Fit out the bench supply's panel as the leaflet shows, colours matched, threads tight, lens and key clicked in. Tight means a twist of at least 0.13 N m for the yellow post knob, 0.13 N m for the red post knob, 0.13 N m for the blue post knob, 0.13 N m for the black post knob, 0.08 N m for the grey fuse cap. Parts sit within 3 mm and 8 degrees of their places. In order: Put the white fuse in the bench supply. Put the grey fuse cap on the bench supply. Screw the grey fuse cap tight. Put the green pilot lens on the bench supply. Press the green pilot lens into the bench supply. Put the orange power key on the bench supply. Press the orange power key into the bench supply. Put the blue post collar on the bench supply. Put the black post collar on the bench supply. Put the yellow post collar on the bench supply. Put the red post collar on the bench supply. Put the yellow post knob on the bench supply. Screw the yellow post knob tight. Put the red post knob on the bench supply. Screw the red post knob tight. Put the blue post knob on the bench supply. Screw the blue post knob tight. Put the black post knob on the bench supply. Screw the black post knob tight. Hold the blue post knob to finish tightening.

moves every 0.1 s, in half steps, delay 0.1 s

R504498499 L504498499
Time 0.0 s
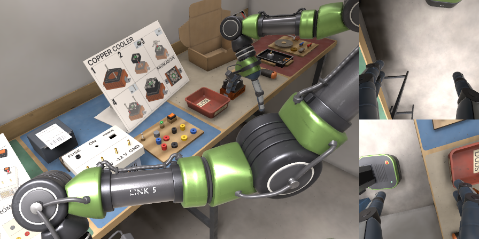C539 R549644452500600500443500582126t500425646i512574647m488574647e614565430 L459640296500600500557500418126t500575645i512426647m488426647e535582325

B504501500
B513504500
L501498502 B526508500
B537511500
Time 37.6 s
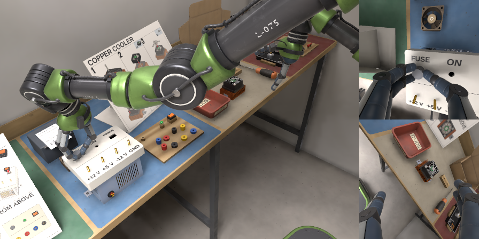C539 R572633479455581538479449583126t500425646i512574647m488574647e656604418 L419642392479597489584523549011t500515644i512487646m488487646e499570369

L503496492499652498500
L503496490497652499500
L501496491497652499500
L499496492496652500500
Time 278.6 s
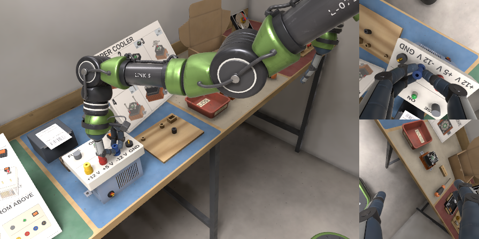C539 R593622470455581538479449583126t500425646i512574647m488574647e677593409 L446640394509597521463522410006t500513644i512489646m488490646e527565367

L504496499500482500500t500497499i500502499m500502499
L506496498500444500500t500501500i500499500m500499500
L508496499501404502500t500502500i500498500m500498500
L510496498501370502500t500503500i500497500m500497500
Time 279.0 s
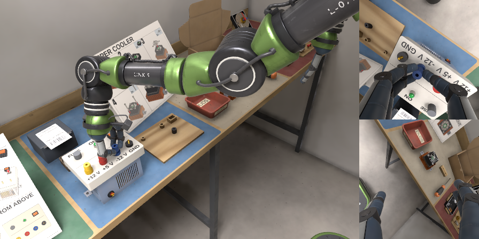C539 R593622470455581538479449583126t500425646i512574647m488574647e677593409 L446640394505597522477522405009t500514644i512488646m488488647e527564367

L511496500500356500500t500503500i500496500m500497500
L511496500500350500500
L511498500499350498500
L509496501499348498500i500498500m500496500
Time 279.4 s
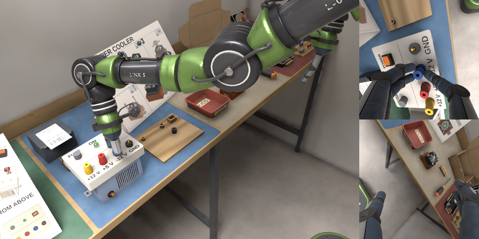C539 R593622470455581538479449583126t500425646i512574647m488574647e677593410 L447640394486597519557523421016t500518645i512484646m488485647e524561368

L508496503499348498500t500501501i500498501
L508496503499348498500
L506496504502348499500i500498501
L506496504502348499500t500501500i500499500
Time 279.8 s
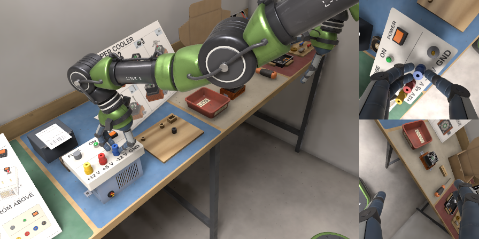C539 R593622470455581538479449583126t500425646i512574647m488574647e677593409 L447640395477597502597523488020t500519645i512482647m488482647e522559367

L504498505502348499500
L501496504502348499500
L501498504502348499500
L501498504502348499500
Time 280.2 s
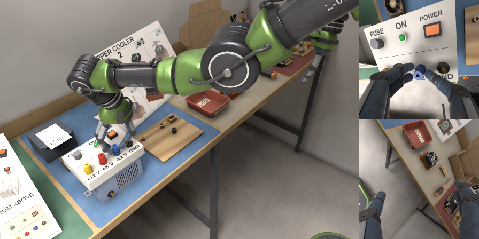C539 R593622470455581538479449583126t500425646i512574647m488574647e677593410 L447640395482597485574524562021t500520645i512482647m488482647e524562365

L501498504502348499500
L499496503503348501500
L498496501503348501500
L497496499501350502500
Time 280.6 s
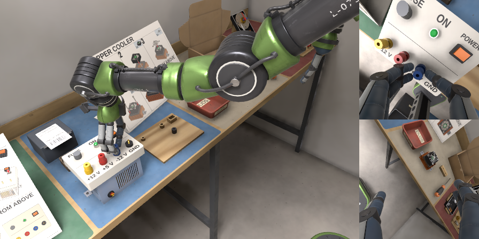C539 R593622470455581538479449583126t500425646i512574647m488574647e677593410 L446640395499597477505523597021t500520645i512482647m488482647e527566364

L497498499501350502500
L497498499501350502500
L497498499501356504500
L500498500501394504500
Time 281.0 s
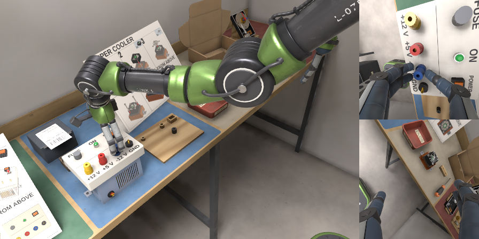C539 R593622470455581538479449583126t500425646i512574647m488574647e677593410 L446640394516597483433524571021t500520645i512482647m488482647e530568364

L500496500501438504500
hold
hold
hold
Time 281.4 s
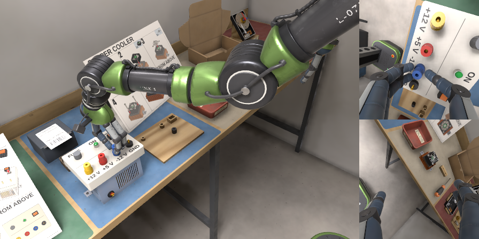C539 R593622470455581538479449583126t500425646i512574647m488574647e677593410 L446640395519597488417522550021t500520645i512482647m488482647e531569364

hold
L504498500500502500500t500496500i500504500m500504500
L504498500500504500500i500505500m500505500
L504498500500508500500t500496500i500505500m500505500
L504496500500512500500t500495500i500505500m500505500
L503496501500524500500i500505500m500505500
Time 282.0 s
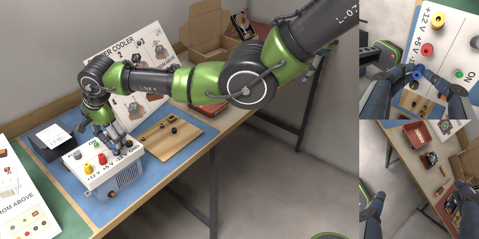C539 R593622470455581538479449583126t500425646i512574647m488574647e677593410 L446640395519597488418522552013t500516645i512486647m488486647e531569364

L504496500500540500500t500501500i500501500m500505500
L505498502500574500500t500497499i500503499m500502499
L507498501500606500500t500492497i500506497m500505497
L507498501500630500500t500489496i500508497m500505497
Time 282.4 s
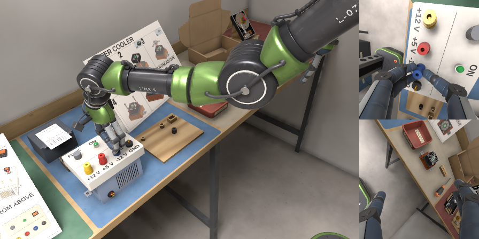C539 R593622470455581538479449583126t500425646i512574647m488574647e677593410 L446640395516597484429523566011t500516646i512487647m488489647e531569364

L509498501502642499500t500489495i500509496m500506497
L509496501502646499500t500488495m500506498
L511496500502646499500t500488494i500509496m500507497
L510496498502646499500t500488495
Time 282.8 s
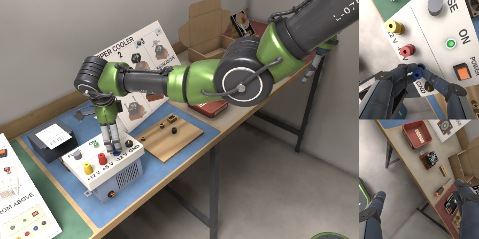C539 R593622470455581538479449583126t500425646i512574647m488574647e677593410 L447640395500597477499523597007t500513645i512489646m488490646e528566364

L509496496499648498500m500508497
L507494495499648498500
L507494495499648498500
L506494493499648498500
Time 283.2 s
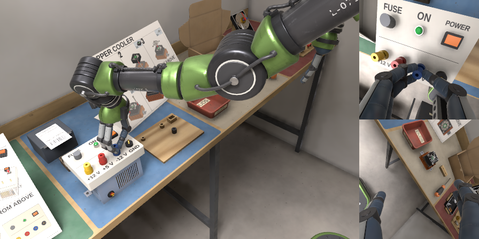C539 R593622470455581538479449583126t500425646i512574647m488574647e677593409 L447640395483597484569523569007t500513645i512489646m488490646e524563365

L506494493499648498500
L503494492499648498500
L503494492497646499500
L501494493497646499500
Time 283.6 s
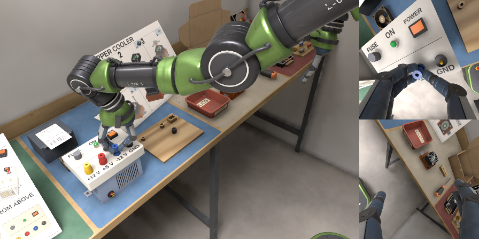C539 R593622470455581538479449583126t500425646i512574647m488574647e677593410 L447640394477597499597523509007t500513645i512489646m488490646e523560366

L500494494498646501500
L500494494498648501500
L498494494498648501500
L498494494496648501500
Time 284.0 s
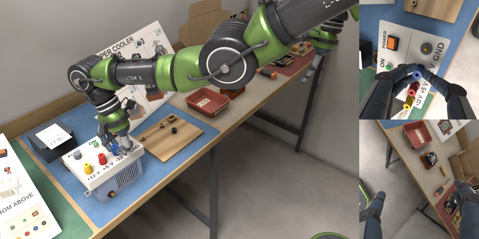C539 R593622470455581538479449583126t500425646i512574647m488574647e677593410 L447640394484597518568524431007t500513645i512489646m488490646e523560367

L497494497496648501500
L497494499496648501500
L497494499497642503500
L499494498499604503500
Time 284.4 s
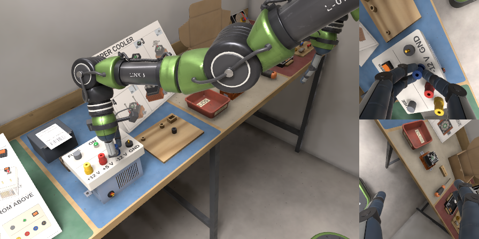C539 R593622470455581538479449583126t500425646i512574647m488574647e677593410 L446640393499597523508523403007t500513645i512489646m488490646e525562368

L501494497499562503500
L502494499
hold
hold
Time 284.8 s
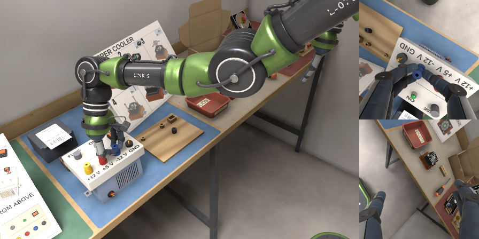C539 R593622470455581538479449583126t500425646i512574647m488574647e677593409 L446640394509597521464523409007t500513645i512489646m488490646e527565367

hold
L504496499499494503500t500491497i500507498m500506498
L506496498501480502500t500497499i500502499m500502499
L508496499501442502500t500501500i500499500m500499500
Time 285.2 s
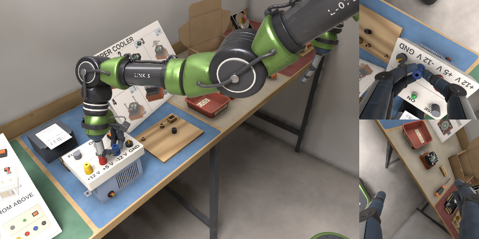C539 R593622470455581538479449583126t500425646i512574647m488574647e677593409 L446640394508597521466522409007t500513645i512489646m488489646e527565367

L508496499500402500500t500502500i500498500m500498500
L511496500500370500500t500503500i500497500m500497500
L511496500500356500500t500503500i500496500m500496500
L511496500500352500500
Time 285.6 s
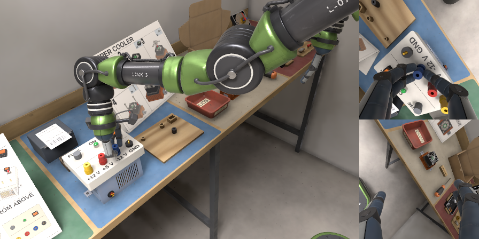C539 R593622470455581538479449583126t500425646i512574647m488574647e677593409 L447640394494597523522523405014t500517645i512486646m488486646e525562368

L509496501499350498500i500497500m500497500
L507496501499348498500i500497500m500497500
L507496501499348498500t500501500
L508498503499348498500
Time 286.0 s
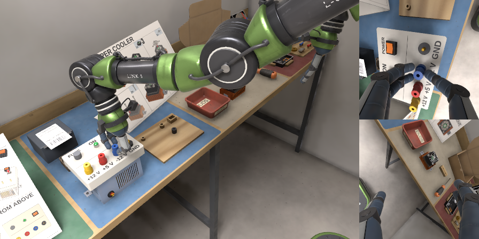C539 R593622470455581538479449583126t500425646i512574647m488574647e677593410 L447640394481597514578523442018t500518645i512483646m488483646e523560368

L506496504499348498500
L506496504502348499500
L503496503502348499500
L503498503502348499500
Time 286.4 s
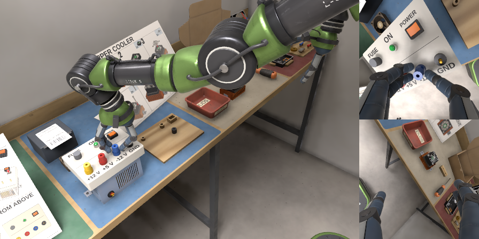C539 R593622470455581538479449583126t500425646i512574647m488574647e677593409 L447640395478597493593523528020t500519645i512482646m488482647e523560366

L501496504502348499500
L501498504502348499500
L500496504503348501500
L499498503503348501500
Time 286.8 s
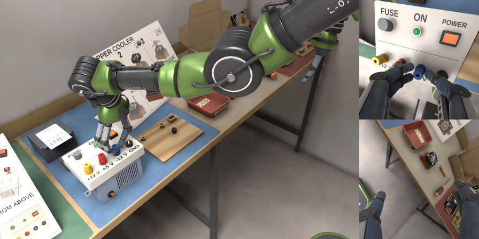C539 R593622470455581538479449583126t500425646i512574647m488574647e677593410 L447640395488597480552523582020t500519645i512482646m488482647e524563365

L498498501503348501500
L497498499501350502500
L497498499501350502500
L497496499501350502500
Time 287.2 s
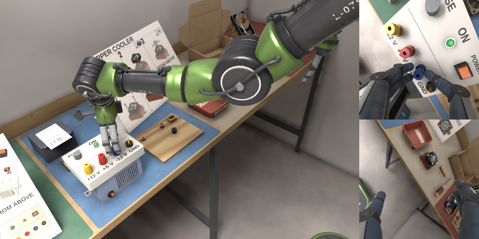C539 R593622470455581538479449583126t500425646i512574647m488574647e677593410 L446640395508597478466524591020t500519645i512482646m488482647e529567364

L499496498503356501500
L500496500503394503500
L501496502501438504500
L501498502
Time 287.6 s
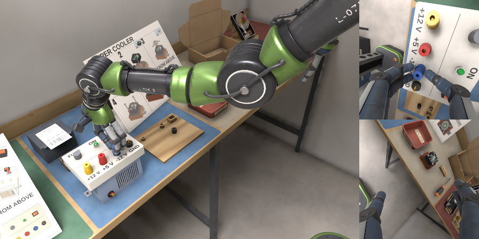C539 R593622470455581538479449583126t500425646i512574647m488574647e677593410 L446640395519597487420523556020t500519645i512482646m488482647e530569364

hold
hold
hold
L504498499500502500500t500496500i500504500m500504500
L504496499500504500500m500505500
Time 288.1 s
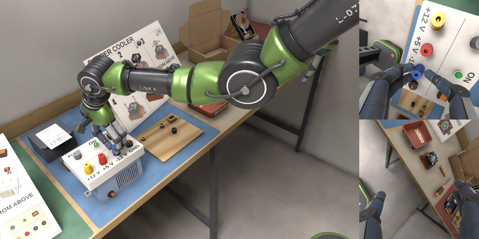C539 R593622470455581538479449583126t500425646i512574647m488574647e677593410 L445640395519598488416522550020t500519645i512482646m488482647e531569364

L506496498500508500500t500496500i500504500
L504496499500512500500t500496500i500505500m500505500
L504498500500524500500t500496500m500505500
L504498500500540500500t500501500i500505500m500505500
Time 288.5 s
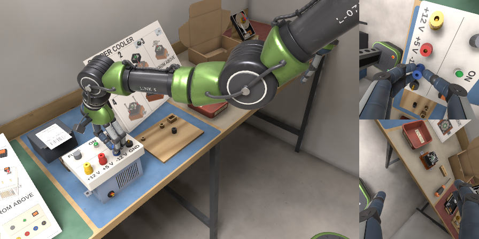C539 R593622470455581538479449583126t500425646i512574647m488574647e677593410 L446640395518598487419522554010t500514645i512487646m488487647e531569364

L507498501499574498500t500499500i500501500m500501500
L508498503499606498500t500495498i500504498m500504498
L508498503500630500500t500488496i500506497m500506497
L510498503502642499500t500485494i500509496m500508496
